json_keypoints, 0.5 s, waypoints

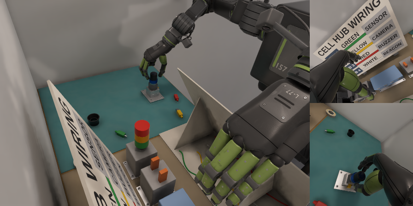R 329 -396 106, 0 1 -100, 97 -25 0, 39, tips 15 20 124, 24 73 125, 6 74 125, -10 40 66, -21 39 59. L 518 149 323, 0 0 -100, -100 0 0, 96, tips 15 12 123, 21 -106 124, 4 -106 125, -13 -107 122, -28 -104 102. Base. Camera 729 247 588, -42 -65 -64, -86 50 6
{"right": {"points": [329.0, -397.1, 226.2, 300.4, -388.8, 106.3, 357.2, -403.5, 106.1], "thumb": [14.9, 19.8, 124.3], "index": [23.8, 73.2, 125.0], "middle": [6.4, 73.8, 124.9], "ring": [-9.7, 40.1, 65.7], "little": [-21.1, 39.0, 59.2]}, "left": {"points": [518.5, 148.7, 442.6, 460.3, 148.9, 322.7, 576.3, 148.8, 322.5], "thumb": [15.0, 12.0, 123.1], "index": [21.1, -105.6, 124.2], "middle": [4.0, -106.2, 125.3], "ring": [-12.6, -106.9, 121.5], "little": [-28.1, -104.4, 102.2]}, "base": [0.0, 0.0, 0.000]}

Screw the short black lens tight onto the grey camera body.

{"right": {"points": [329.2, -397.2, 226.1, 308.5, -390.8, 106.2, 349.6, -401.5, 106.0], "thumb": [15.0, 28.6, 124.3], "index": [23.8, 65.0, 125.1], "middle": [6.4, 65.6, 124.9], "ring": [-9.8, 40.2, 64.8], "little": [-20.8, 38.9, 59.2]}, "left": {"points": [518.8, 149.0, 442.5, 460.6, 148.9, 322.6, 576.6, 148.8, 322.5]}, "base": [0.0, -0.1, 0.000]}
